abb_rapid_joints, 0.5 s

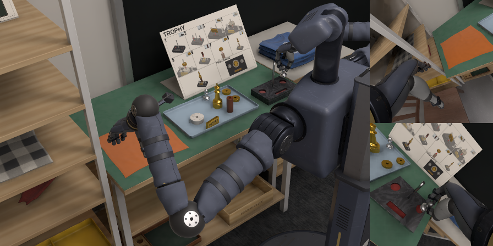R joints 58 94 -62 122 69 -52 35, 460 -406 878, 3 0 -100, 100 4 3, 7, tips 15 34 124, 24 56 125, 6 56 124, -10 43 56, -22 42 51. L joints 5 70 36 119 76 -100 17, 407 453 1009, 0 0 -100, -100 0 0, 96, tips 15 12 123, 21 -106 124, 4 -106 125, -13 -107 122, -28 -104 102. Torso joints 579. Base. Camera -546 1112 1918, 59 -55 -59, -71 -70 -6
T_ROB_R: MoveAbsJ [58.5,94.2,-62.4,122.4,68.8,-51.7,34.7], vmax, fine, tool0;
T_ROB_R: g_MoveTo 7.0;
T_ROB_R: Set_thumb [14.9,34.1,123.5];
T_ROB_R: Set_index [24.1,56.0,124.7];
T_ROB_R: Set_middle [5.6,56.2,124.5];
T_ROB_R: Set_ring [-10.4,42.9,55.9];
T_ROB_R: Set_little [-21.8,41.7,51.0];
T_ROB_L: MoveAbsJ [5.1,70.2,36.1,119.2,76.5,-100.2,16.8], vmax, fine, tool0;
T_ROB_L: g_MoveTo 96.0;
T_ROB_L: Set_thumb [15.0,12.0,123.1];
T_ROB_L: Set_index [21.1,-105.6,124.2];
T_ROB_L: Set_middle [4.0,-106.2,125.3];
T_ROB_L: Set_ring [-12.6,-106.9,121.5];
T_ROB_L: Set_little [-28.2,-104.4,102.2];
Set_torso [579.4];
Set_base [0.0,0.0,0.0];

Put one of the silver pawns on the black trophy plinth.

T_ROB_R: MoveAbsJ [56.3,93.9,-64.5,122.2,65.1,-48.5,36.9], vmax, fine, tool0;
T_ROB_R: g_MoveTo 0.0;
T_ROB_R: Set_thumb [17.1,48.0,118.9];
T_ROB_R: Set_index [22.1,47.9,121.7];
T_ROB_R: Set_middle [6.2,50.5,122.4];
T_ROB_R: Set_ring [-10.6,42.6,55.9];
T_ROB_R: Set_little [-21.1,40.9,51.2];
T_ROB_L: MoveAbsJ [5.1,70.1,36.1,119.2,76.5,-100.3,16.8], vmax, fine, tool0;
Set_base [0.1,0.0,0.0];
